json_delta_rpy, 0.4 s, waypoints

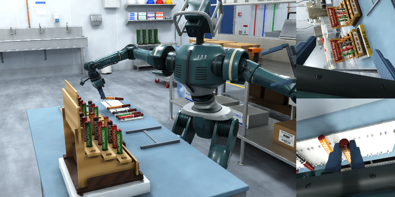R 159 -593 70, -29 16 -94, -50 -87 0, 17. L 345 445 366, 28 -90 -34, 14 39 -91, 110. Base. Camera 1508 763 567, -77 -58 -26, -59 80 -2

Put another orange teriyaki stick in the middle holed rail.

{"right": {"position": {"x": 110.2, "y": 81.9, "z": 68.5}, "rotation": {"roll": -12.3, "pitch": -21.1, "yaw": 2.3}, "grip": 0.12}, "left": {"position": {"x": -0.1, "y": 0.2, "z": -0.2}}, "base": {"forward": 0.1, "left": 0.0, "turn_left": 0.0}}
